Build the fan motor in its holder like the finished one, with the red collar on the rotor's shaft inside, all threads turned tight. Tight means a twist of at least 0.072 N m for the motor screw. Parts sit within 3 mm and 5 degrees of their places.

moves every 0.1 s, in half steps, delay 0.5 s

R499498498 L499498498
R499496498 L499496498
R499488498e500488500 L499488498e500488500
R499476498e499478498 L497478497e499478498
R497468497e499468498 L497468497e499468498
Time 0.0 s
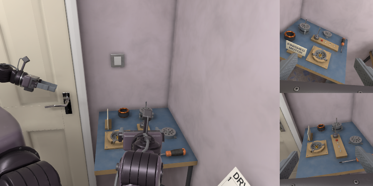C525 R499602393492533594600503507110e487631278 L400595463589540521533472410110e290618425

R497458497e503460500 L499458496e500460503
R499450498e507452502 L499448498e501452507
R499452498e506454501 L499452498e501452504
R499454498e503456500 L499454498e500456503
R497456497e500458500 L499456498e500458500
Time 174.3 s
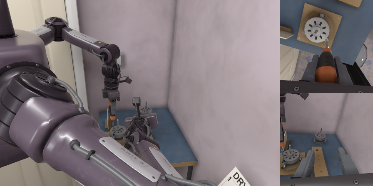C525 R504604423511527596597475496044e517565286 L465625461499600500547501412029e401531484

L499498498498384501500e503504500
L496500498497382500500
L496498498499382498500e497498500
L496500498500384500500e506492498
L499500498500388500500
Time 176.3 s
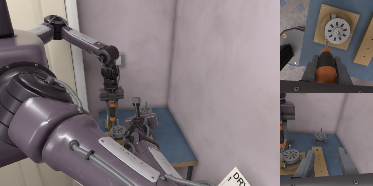C525 R503604423511527596597475496044e517565286 L465627462500600499598500522029e401528484

L499504496499618498500e504500499
L499504498500618500500
L497504497499618498500e503506500
L497504497499618498500
L497504497499618498500e502500499
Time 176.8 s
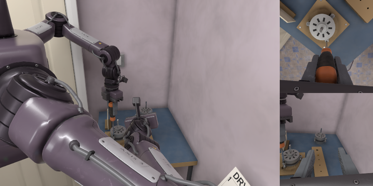C525 R503604423511527596597475496044e517565286 L465627462498600500563501422029e403524482

L497504497499618498500e500502500
L497504497500618500500e498514504
L499504498500618500500
L497502500497608500500
L497494500499550498500
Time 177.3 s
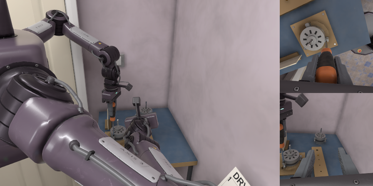C525 R504604423511527596597474496044e517565286 L465627461499600502458501409029e404523482

L497488497500484500500
L499486498500436500500
L499494498499410498500
L499498498499400498500
L497498500500396500500
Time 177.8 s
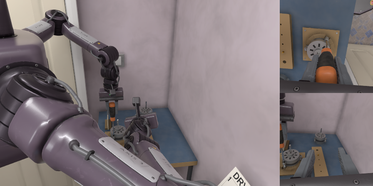C525 R503604423511527596597475496044e517565286 L465627461500600502400500494029e403523482

L497498500500396500500e507504499
L499498498500396500500
L499498498500396500500
L496500498500396500500e500512503
L497498500499398498500
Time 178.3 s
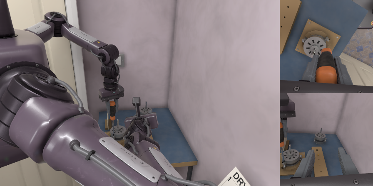C525 R504604423511527596597475496044e517565286 L465625461500600501420501440029e402525483

L497498500499398498500
L499498498500396500500
L499500498500396500500e503510500
L497500500500396500500e500500500
L499498498500396500500
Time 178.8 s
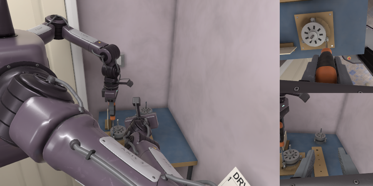C525 R504604423511527596597475496044e517564286 L465625461499600500508501400029e402528484

L499498498500396500500e504498499
L496500498500404500500e502488499
L496500498500442500500
L499498498500480500500
L499498498
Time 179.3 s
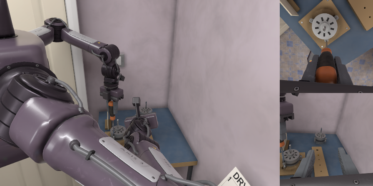C525 R503604423511527596597475496044e517565286 L465625462499600499588500453029e400531484

hold
hold
L499504498
L499510498499508498500
L499510498499546498500
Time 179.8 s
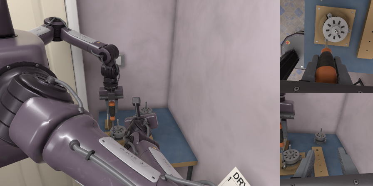C525 R503604423511527596597475496044e517565286 L465626462500600499599500517029e399530484

L500506497500588500500
L500506497500608500500e515486496
L497506497499606498500
L497506497499580498500
L497506497499554498500
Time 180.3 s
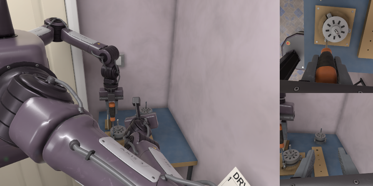C525 R503604423511527596597474496044e517565286 L465627462500600499600500510029e400531484

L497506497499542498500
L497506497499538498500e507494497
L497506497499538498500
L497506497499544498500
L497506497499570498500
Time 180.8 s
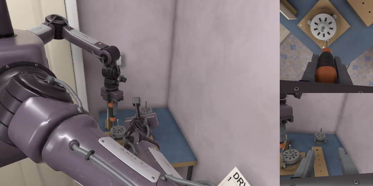C525 R503604423511527596597475496044e517565286 L465627462498600500574501432029e402528483

L497506497499592498500
L499506496500578500500e511486494
L499506496500552500500
L497506497499540498500
L499506498499540498500
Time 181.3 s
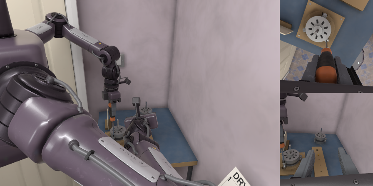C525 R503604423511527596597475496044e517565286 L465627462498600500541501409029e403526483

L499506498499540498500e497514505
L497506497499544498500
L497506497499568498500
L497506497499596498500e498504501
L497506497499610498500
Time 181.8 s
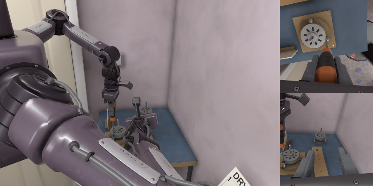C525 R504604423511527596597474496044e517565286 L465627461498600502484501401029e404523482

L497506497499614498500
L497506497500614500500
L497506497500606500500
L499506498497566500500
L499506498497526500500
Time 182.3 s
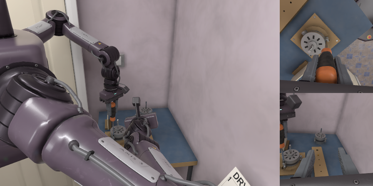C525 R503604423511527596597474496044e517565286 L465627461499600502428501431029e404523482

L497506497499510498500
hold
hold
hold
L499502498499490498500
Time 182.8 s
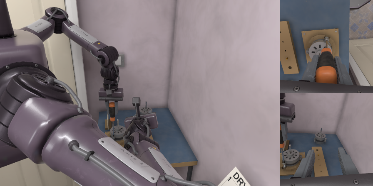C525 R503604423511527596597475496044e517565286 L465627461500600502400500503029e404520481

L499498498499478498500
L499492498499480498500
L497484497499480498500
L497476497499450498500
L497474497500416500500
L502482499500400500500
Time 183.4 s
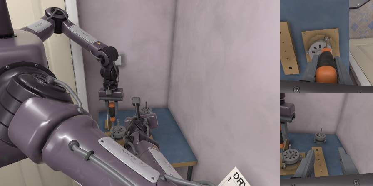C525 R503604423511527596597475496044e517565286 L465627461500600502400500501029e404520481

L510488502500396500500
L518494506498396501500e517508499
L525498508500396500500
L529498510500396500500
L533498512500396500500
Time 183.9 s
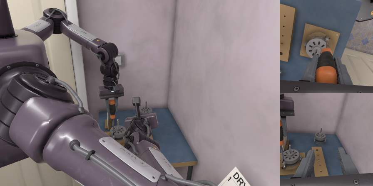C525 R503604423511527596597474496044e517565286 L465623461500600502409501458029e402521482

L531498516500398500500
L528498522502398499500e520508497
L524500527502396499500e522496492
L523498528500396500500e521500494
L517498527499396498500e512512498
